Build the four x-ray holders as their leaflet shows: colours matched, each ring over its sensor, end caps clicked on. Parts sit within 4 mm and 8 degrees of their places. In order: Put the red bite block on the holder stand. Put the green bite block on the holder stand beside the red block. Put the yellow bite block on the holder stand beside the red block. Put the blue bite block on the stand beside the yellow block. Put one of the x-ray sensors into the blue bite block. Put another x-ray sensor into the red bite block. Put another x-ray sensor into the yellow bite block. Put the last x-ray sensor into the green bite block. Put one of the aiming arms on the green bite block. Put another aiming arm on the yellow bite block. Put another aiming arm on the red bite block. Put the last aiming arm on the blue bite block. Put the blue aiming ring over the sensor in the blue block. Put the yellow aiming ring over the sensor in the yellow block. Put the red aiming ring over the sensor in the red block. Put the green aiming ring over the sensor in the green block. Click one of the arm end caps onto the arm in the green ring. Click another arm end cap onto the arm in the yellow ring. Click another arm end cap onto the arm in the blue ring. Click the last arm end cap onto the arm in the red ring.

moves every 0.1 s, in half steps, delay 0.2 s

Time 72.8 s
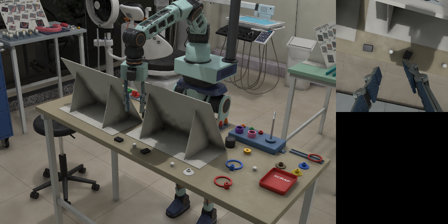C525 R469656604500600500599500487048e521566671

R534570474500428500500
R527580479498440500500
R522588483498454500500
R511580489500474500500
R507570495500488500500
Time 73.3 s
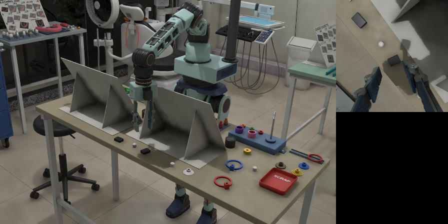C525 R478674597500600500586500551048e522574667

R500546498498496500500
R500526500
R500510502
R500504500500500500500
hold
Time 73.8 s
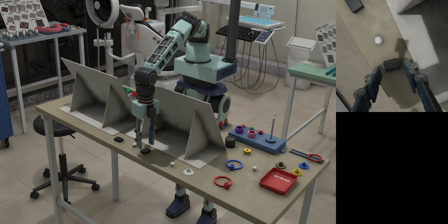C525 R480690595500600500579500562048e520583664

R500500500
R500502500
R500512500
R498522498
R498524498
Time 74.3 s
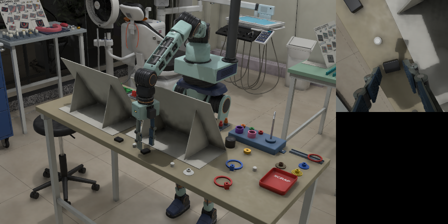C525 R480691595500600500579500562048e520583664

R500522498e505518495
hold
R500504500
hold
R500500500500500500477
